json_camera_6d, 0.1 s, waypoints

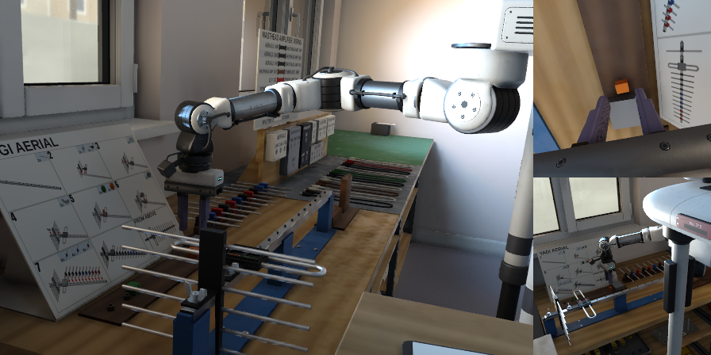R -152 100 1090, -5 98 21, -95 -11 29, 33. Base. Camera 410, 6 -98 -21
{"arm": {"position": [-0.152, 0.100, 1.090], "rotation": [-0.309, 0.182, -0.933, -0.950, -0.112, 0.293], "gripper": 0.033}, "base": [0.000, 0.000, 0.000]}

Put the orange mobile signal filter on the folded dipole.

{"arm": {"position": [-0.153, 0.103, 1.094], "rotation": [-0.299, 0.186, -0.936, -0.953, -0.113, 0.282], "gripper": 0.033}, "base": [-0.001, 0.000, 0.000]}
